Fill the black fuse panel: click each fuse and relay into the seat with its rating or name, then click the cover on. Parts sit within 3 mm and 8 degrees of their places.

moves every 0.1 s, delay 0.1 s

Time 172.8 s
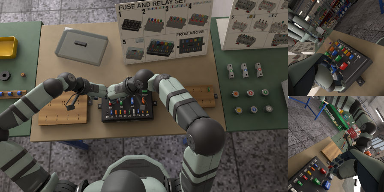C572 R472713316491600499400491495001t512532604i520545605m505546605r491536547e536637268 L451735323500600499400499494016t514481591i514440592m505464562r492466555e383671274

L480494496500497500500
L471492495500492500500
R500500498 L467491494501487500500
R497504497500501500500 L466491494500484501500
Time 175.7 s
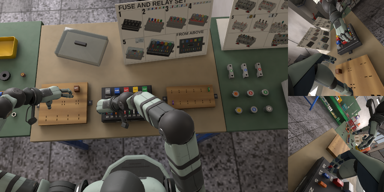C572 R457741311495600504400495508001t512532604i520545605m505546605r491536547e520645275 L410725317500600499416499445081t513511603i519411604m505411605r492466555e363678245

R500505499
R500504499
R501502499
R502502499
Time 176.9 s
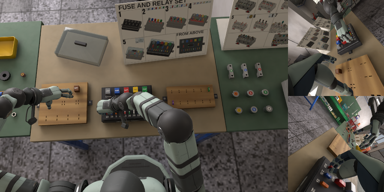C572 R457743311495600504400495508001t511532604i520545605m505546605r491536547e519646276 L410725317500600499416499445081t513511603i520411604m505411605r492466555e363678245

R502503499501501498500t503513495i498493497m500493496
R502506499501501496500t503516494i498492497m500492496
hold
hold
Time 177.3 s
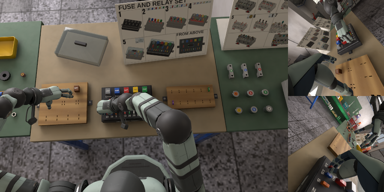C572 R457744311498600505400497508000t512532604i519544605m505546604r491536547e518646276 L410725317500600499416499445081t513511603i520411604m505411605r492466555e363678245

R502503499499500499500
hold
hold
R502505498500500498500t503518493i498491496m499491496
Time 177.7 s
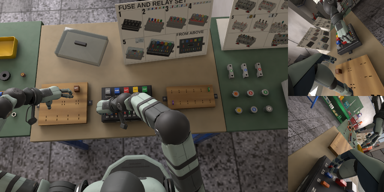C572 R457744311499600504400499508000t512532604i519544605m505546604r491536547e517646276 L410725317500600499416499445081t513511603i520411604m505411605r492466555e363678245

R502507498500500496500t504520491i498490495m499490495e498503503
R503508499e502505506
R504508499t504521491e504505508
Re502505506
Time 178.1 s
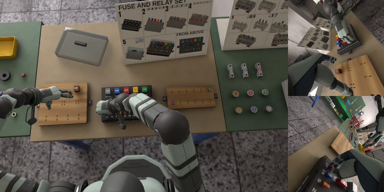C572 R457745311502600505400501508000t511533604i520544605m505546604r491536547e517646276 L410725317500600499416499445081t513511603i520411604m505411605r492466555e363678245

hold
hold
hold
R502503498500500500500
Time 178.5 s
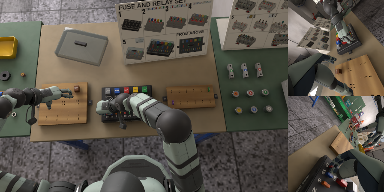C572 R457745311502600505400501508000t511533604i520544604m505546604r491536547e518646277 L410725317500600499416499445081t513511603i520411604m505411605r492466555e363678245

R501500498t503516493i498492497m499492496
Rt501506498i499497499m500497499
R501500499500500500500t500499500i500500499m501500500
Ri500501500m500501500
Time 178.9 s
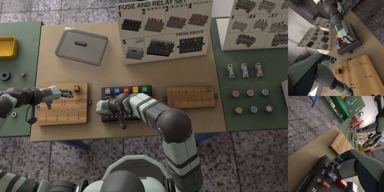C572 R457744311501600505400501508001t511532604i520544605m505546605r491536547e518646276 L410725317500600499416499445081t513511603i520411604m505411605r492466555e363678245

Rm500501500
Rt500500499i500501500m500501500
Rt500499500i500502500m500502500
hold
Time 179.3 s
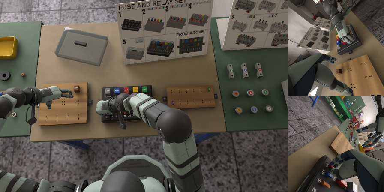C572 R457745311501600505400501508004t511530604i520546605m505548605r491536547e518646276 L410725317500600499416499445081t513511603i520411604m505411605r492466555e363678245

Rt500499500i500501500
R502497499500498502500
R502495499499495504500m500499500
R502494500498494505500t501500500i500502500m500501500r500499503
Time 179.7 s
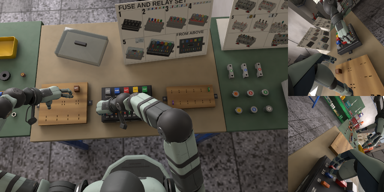C572 R457744310500600505400499506006t511529604i520547605m505549605r491536547e519646277 L410725317500600499416499445081t513511603i520411604m505411605r492466555e363678245

R502493501497494505500t501499500i500503500r500498505
R502493500497494504500t501499501i500503501r500498505
R501494500498495504500r500499505
R501495499499497503500r500499504
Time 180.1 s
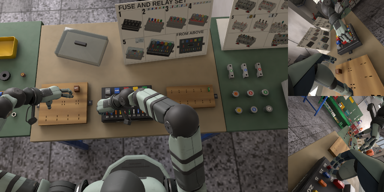C572 R457742311493600500400493497009t512528604i520550605m505550605r491534552e524648280 L410725317500600499416499445081t513511603i520411604m505411605r492466555e363678245

hold
hold
Rt501502500i500497500m500499501r500500501
Rt501505500i500494500m500496501
Rt500505500
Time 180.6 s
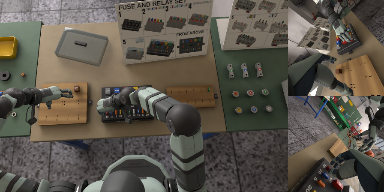C572 R457741311491600500400491496008t512529605i520549606m505550605r491534555e525648281 L410725317500600499416499445081t513511603i520411604m505411605r492466555e363678245

Rt500505500i500494500m500494500
R501500499t500505500m500494500
R501502499t500503499i499497499m500497499
R501504499t501511496i498493497m500494497r500500498
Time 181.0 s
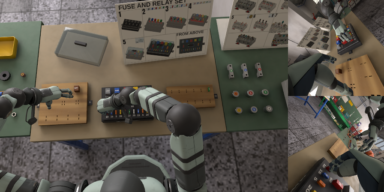C572 R457741311491600500400491496000t513535605i521543606m505543606r491534555e525648281 L410725317500600499416499445081t513511603i520411604m505411605r492466555e363678245

R502506499t502517493i497491496m499492495
R502507499t502519492i497491496m499492496r500500497
R503509498t503523489i496488495m499490495
R503510499r500500498
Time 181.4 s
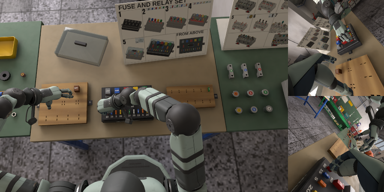C572 R457742311490600500401490496000t512538604i519542605m504541604r491534553e525649282 L411725317500600499416499445081t513511603i520411604m505411605r492466555e363678245

R503511499t503521490r500500498
R502510499i494490495r500500498
Rm500495497r500500498
Rt502517491i494488495r500500498
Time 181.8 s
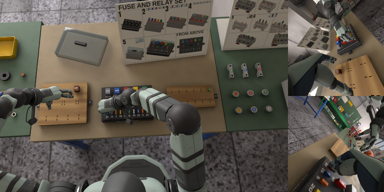C572 R458743311490600500401490496000t513542602i520543606m504537602r491534551e525650282 L411724317499600499416499445081t513511603i520411604m505411605r492466555e363678245

Ri497486494r500501498
R502509499499499499500r500501498
hold
Ri494487494r500501499
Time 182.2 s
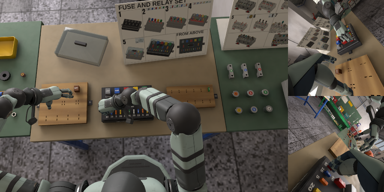C572 R458743311490600500401490496000t515542603i523542606m505536602r491535548e525650283 L411725317500600499416499445081t513511603i520411604m505411605r492466555e363678245

R501508497t501516491r500501499
R500502497t500510495i494492497m500500499r500500501
R499496498t499497500i496501499m501508502r500499504
R499495498t498488502i498507500m501514504r500498506
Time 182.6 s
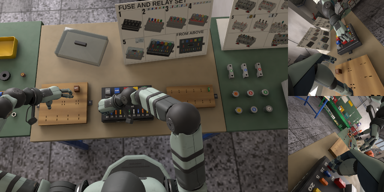C572 R458743311491600499400491496000t514542603i522543606m505536601r491535548e525650282 L410725317500600499416499445081t513511603i520411604m505411605r492466555e363678245

R499495498t498486502i500508500m501514504r500498506 L501499500t500493502i500502501m500502500
R501491498r500500505 L502499505500498500500t500490502i500505501m500505500
R503484499i499503499m500506501 L504499513500496500500t500487501i500508501m500508500
R507477500 L505499523500494500500t500488500i500510500m500510500
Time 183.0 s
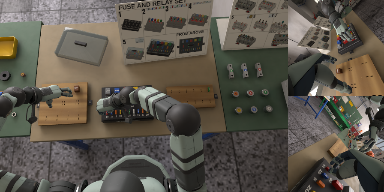C572 R457740311491600499401491495008t513529604i521550606m506549605r491534555e525648281 L410725319500600499417499444077t513504605i520415606m505414605r492466555e363677246

R514472501 L506499532500491500500t500490500i500510500m500511500
R528473504 L506499540500489500500t500491500i500510500m500511500
R541478507 L507499547501487500500i500511500m500511500
R549486508500500500500 L508500550501487501500t500494500i500511500m500511500
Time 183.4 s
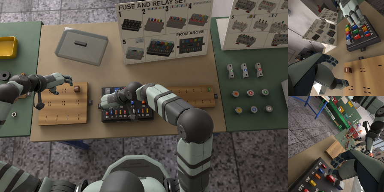C572 R465729312491600499401491495010t512528604i520550605m506551605r491534556e532643276 L412725334500600498426499433051t513491605i520428606m505427605r492466555e368673255

R550493508 L508500550501487501500i500504500m500505500
R551496509 L507500550501486500500t500497500i500504500m500505500
R550498509 L507499549501486500500t500497500
R551498508 L507499549500486500500t500498499i500503499m500503499
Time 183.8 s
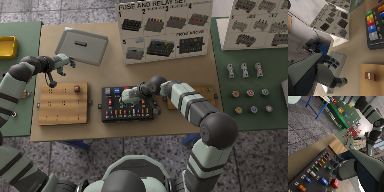C572 R486726316491600499401491495010t512528604i520550605m506551605r491534556e545641273 L415725356500600499440499420039t513487605i520435606m505435606r492466555e380669269

R552499508 L507500550500486500500t500500499i500501500m500501500
R551499508 L507503549501486500500t500499500
R551499509 L506508548501486500500
R550498509 L505516542501487500500
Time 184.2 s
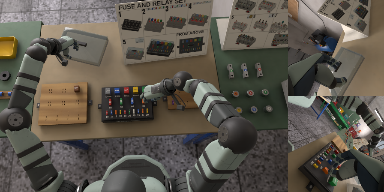C572 R507726320491600499401491495010t512528604i520550605m506551605r491534556e557642270 L418726377500600498458499409036t513485604i520437606m505437605r492466555e398672285

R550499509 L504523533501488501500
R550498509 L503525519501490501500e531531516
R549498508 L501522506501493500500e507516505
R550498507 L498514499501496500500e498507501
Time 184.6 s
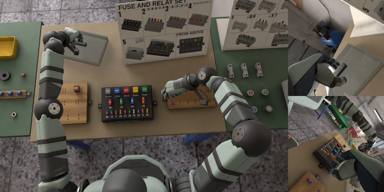C572 R529726324491600499401491495010t512528604i520550605m506551605r491534556e566645268 L419735390499600499473499404035t513484605i520437606m505437605r492466555e417684296

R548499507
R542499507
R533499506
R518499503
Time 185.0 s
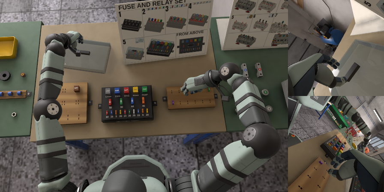C572 R548726327491600499401491495010t512528604i520550605m506551605r491534556e575650267 L419737390499600499475499403035t513484605i520437606m505437605r492466555e416685296

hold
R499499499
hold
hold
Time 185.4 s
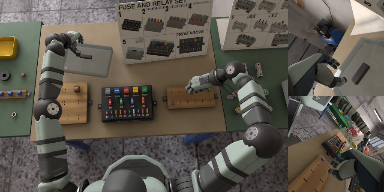C572 R551726328491600499401491495010t512528604i520550605m506551605r491534556e577652268 L419737390499600499475499403035t513484605i520437606m505437605r492466555e416685296

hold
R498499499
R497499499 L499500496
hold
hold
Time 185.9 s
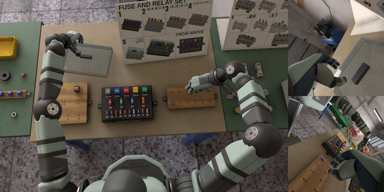C572 R551726328491600499401491495010t512528604i520550605m506551605r491534556e577652268 L419737390499600499475499403035t513484605i520437606m505437605r492466555e416685296

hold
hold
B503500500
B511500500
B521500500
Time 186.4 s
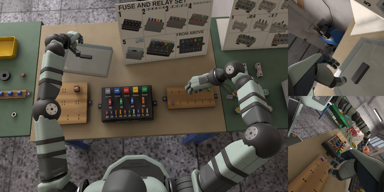C572 R551726328491600499401491495010t512528604i520550605m506551605r491534556e577652268 L419737390499600499475499403035t513484605i520437606m505437605r492466555e415685296

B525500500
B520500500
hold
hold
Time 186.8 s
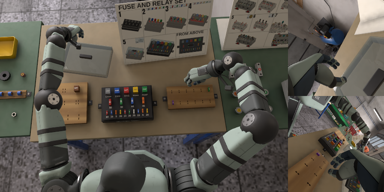C572 R550727339491600498401491495010t512528604i520550605m506551605r491534556e576652277 L419739400499600499475499403035t513484605i520437606m505437605r492466555e416686305

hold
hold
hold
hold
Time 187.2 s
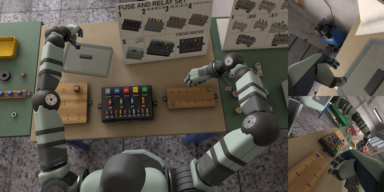C572 R550725336491600500401491495010t512528604i520550605m506551605r491534556e576651277 L418736398499600500475500403035t513484605i520437606m505437605r492466555e415685305

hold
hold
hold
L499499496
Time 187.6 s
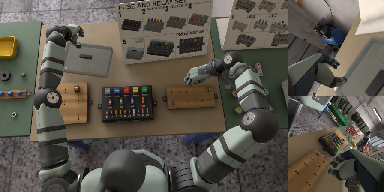C572 R550726338491600499401491495010t512528604i520550605m506551605r491534556e576652277 L419738399499600499475499403035t513484605i520437606m505437605r492466555e415685305

L500500498
L500495498
L500488497500499500500
L503485488500497500500
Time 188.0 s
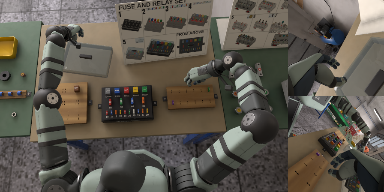C572 R550726338491600499401491495010t512528604i520550605m506551605r491534556e576652277 L419737399499600499475499403035t513484605i520437606m505437605r492466555e415685305

L508486476500496500500
L512491466500495500500e461478480
L514497460500495499500e460487479
L513506464500496499500
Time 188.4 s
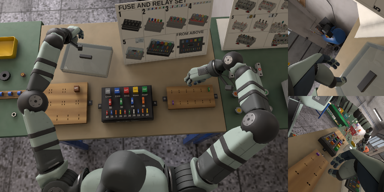C572 R550726337491600499401491495010t512528604i520550605m506551605r491534556e576651277 L422732391499600499480499402035t513484605i520437606m505437605r492466555e405676299

L510514475500497500500
L507514486500498500500
L503508494
hold
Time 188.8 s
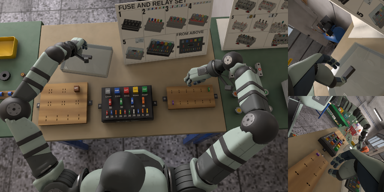C572 R550726337491600499401491495010t512528604i520550605m506551605r491534556e576652277 L426736380500600500485500401035t513484605i520437606m505437605r492466555e395675294

hold
hold
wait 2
L499500500
hold
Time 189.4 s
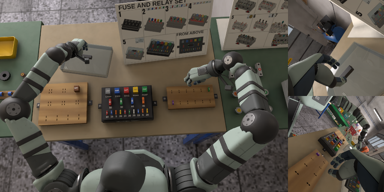C572 R550726337491600499401491495010t512528604i520550605m506551605r491534556e576652277 L426737380500600500485500401035t513484605i520437606m505437605r492466555e395675294

hold
hold
L499505499
L499510499500499500500
L499514499
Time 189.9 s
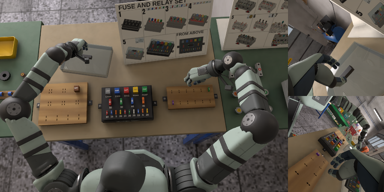C572 R550726337491600499401491495010t512528604i520550605m506551605r491534556e576652277 L426738380500600500485500401035t513484605i520437606m505437605r492466555e395675294

L499514500
L499512500
L500509499
L500506498
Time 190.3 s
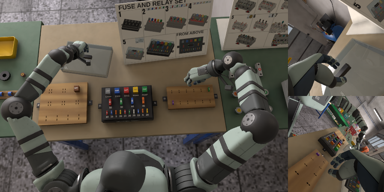C572 R550726338491600499401491495010t512528604i520550605m506551605r491534556e576652277 L426743381500600500486500401035t513484605i520437606m505437605r492466555e394678295

L500503498
hold
L499500499
L499500499t500498500i500503500m500502500
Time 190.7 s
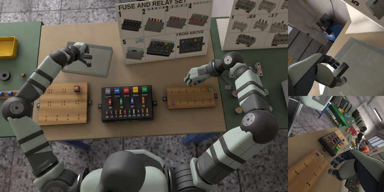C572 R550726337491600499401491495010t512528604i520550605m506551605r491534556e576652277 L426745381500600500486500401035t513484605i520437606m505437605r492466555e394679295

Lt500495500i500506500m500505500
Lm500505500
Lt500495500i500506500m500506500
Lt500495500i500506500m500506500
Lt500495500i500506500m500506500
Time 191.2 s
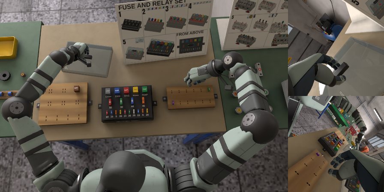C572 R550726337491600499401491495010t512528604i520550605m506551605r491534556e576652277 L426746381500600500486500401025t513480605i520443606m505442606r492466555e394679295

Lt499495500i500506500m500506500
Lt499495500i500506500m500506500
Lt500495500i500501500m500506500
Lt500497499i500503499m500502499
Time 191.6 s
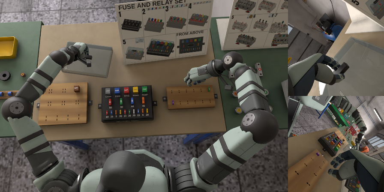C572 R550726338491600499401491495010t512528604i520550605m506551605r491534556e576652277 L426746381500600500486500401014t513475605i520449606m505449606r492466555e394679295

Lt501492497i499505498m500503498r500500499
Lt501489497i499507498m500504497r500500497
L500499499i499506498
L500494499t501489497i499506498m499505498
L500489499r500500498
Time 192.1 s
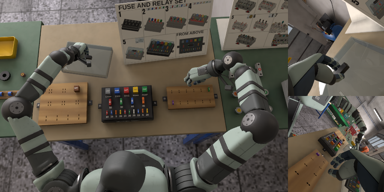C572 R550726338491600499401491495010t512528604i520550605m506551605r491534556e576652277 L426746381500600500486500401012t513474605i520450606m506450605r492466553e394679295

L500480498r500500498
L500473497
L500466492500499500500m500505498r500500498
L501462484500498500500
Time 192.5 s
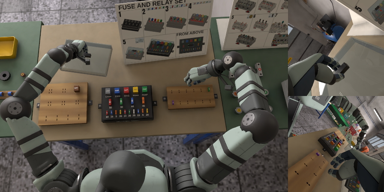C572 R550726338491600499401491495010t512528604i520550605m506551605r491534556e576652277 L426739380500600500486500401012t513474605i520450606m505450606r492466551e395675294

L501465470500497500500e487484483
L502474457500496500500r500499498
L501486449500496500500
L504493446500496500500
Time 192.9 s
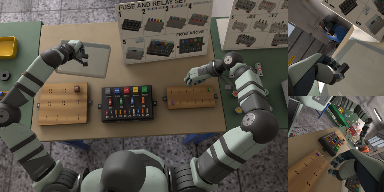C572 R550726337491600499401491495010t512528604i520550605m506551605r491534556e576652277 L427726369500600500490500400012t513474605i520450606m505450605r492466549e389668287

L510498446500496500500
L517499449499495500500r500499499
L527500454499495500500
L537500460500496500500
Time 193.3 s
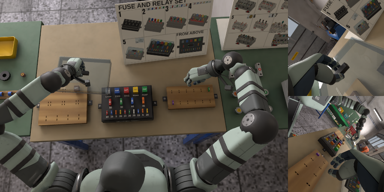C572 R550726337491600499401491495010t512528604i520550605m506551605r491534556e576652277 L431724347500600500497500400012t513474605i520450606m505450605r492465548e382664277

L545500468500496500500e534474509
L550499475499496500500e547469510
L552499478499496500500e555469508
L551500480499497500500
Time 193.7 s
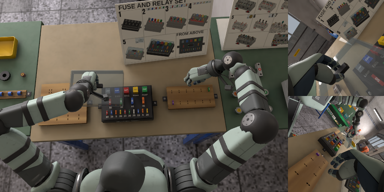C572 R550726338491600499401491495010t512528604i520550605m506551605r491534556e576652277 L448724334500600500503500400012t513474605i520450606m505450605r492464547e395654280

L548500481500498500500
L544502483e549485500
L537506485e543489499
L527510488
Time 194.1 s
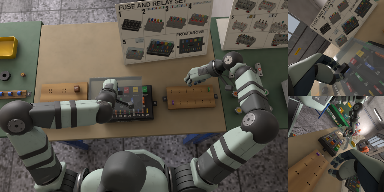C572 R550726338491600499401491495010t512528604i520550605m506551605r491534556e576652277 L469725327499600500506500400012t513474605i520450606m505450605r492464547e417645281

L517513492
L507513496
L501508499500500499500
hold
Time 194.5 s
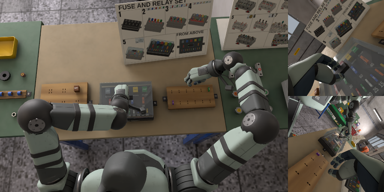C572 R550726338491600499401491495010t512528604i520550605m506551605r491534556e576652277 L478730324499600500506500400012t513474605i520450606m505450605r492464547e427645283

hold
hold
L499503498500499500500
L499507499500499499500
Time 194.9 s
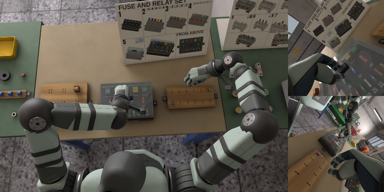C572 R550726337491600499401491495010t512528604i520550605m506551605r491534556e576652277 L478731324500600500506500400012t513474605i520450606m505450605r492464547e427646283

L499508499500499499500
L499507499
L499507499
L499507499
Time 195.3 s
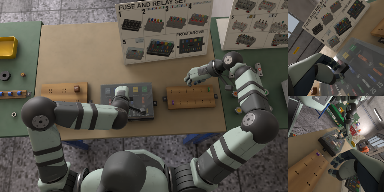C572 R550726338491600499401491495010t512528604i520550605m506551605r491534556e576652277 L478734324501600500508500400012t513474605i520450606m505450605r492464547e428647285

L499507498
L499507497
L499509497
L499511497
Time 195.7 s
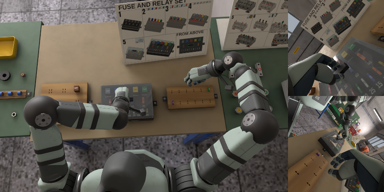C572 R550726337491600499401491495010t512528604i520550605m506551605r491534556e576652277 L478736324501600501508501400011t512474605i520450606m505450605r492464547e429648286

hold
L500510497
hold
hold
L499504498t501495499i500503499m500503499
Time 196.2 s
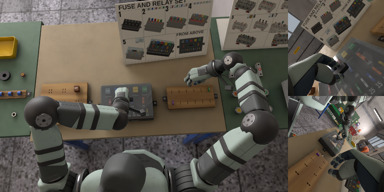C572 R550726337491600499401491495010t512528604i520550605m506551605r491534556e576652278 L478737324501600501508501400011t512474604i520450606m505449605r492464547e430648286

L499498499t501500500i500500501m500501500
L500497499t500501500i500499500m500499500
L500496498t500499500i499500500m500499500
L499490498t500499500
